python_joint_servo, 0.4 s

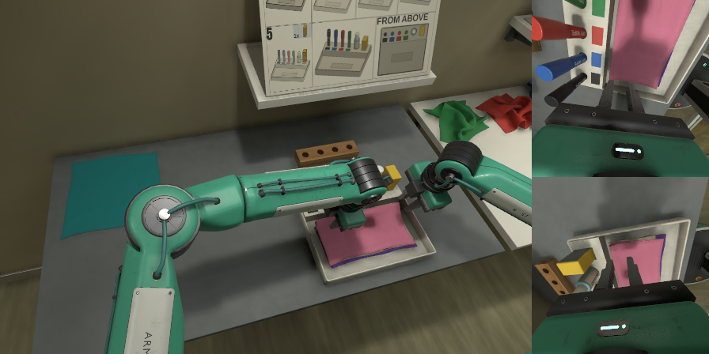R joints 107 78 -103 116 -90 85 -51, 507 -426 901, 13 1 -99, -99 2 -13, 24. L joints 104 -11 -100 80 99 -80 -1, 509 -213 901, 12 0 -99, -99 0 -12, 24. Torso joints 514. Base. Camera 217 88 1601, 53 -20 -82, -27 -96 6
right.servo_j([1.865, 1.353, -1.801, 2.019, -1.565, 1.486, -0.893])
right.gripper.move(0.024)
left.servo_j([1.821, -0.192, -1.748, 1.388, 1.731, -1.398, -0.019])
left.gripper.move(0.024)
torso.move(0.514)
base.move(0.000, 0.000, 0.000)

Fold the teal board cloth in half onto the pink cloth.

right.servo_j([1.859, 1.310, -1.804, 2.032, -1.559, 1.488, -0.840])
left.servo_j([1.828, -0.145, -1.759, 1.444, 1.736, -1.384, -0.015])
torso.move(0.516)
